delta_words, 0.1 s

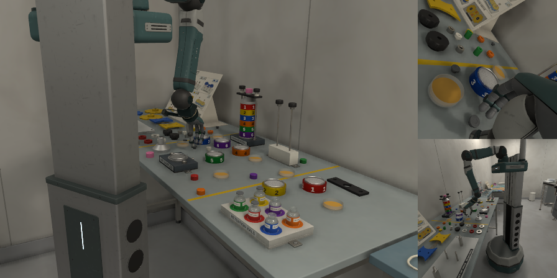R -49 415 1425, 3 100 6, 47 -7 88, 29, tips 15 25 124, 24 69 125, 7 68 125. Base. Camera 444, 0 27 96, 100 -1 0

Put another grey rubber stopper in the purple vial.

R left 6 up 23 near 5 tipnear 1t500500500i500500500m500500500 B500500500
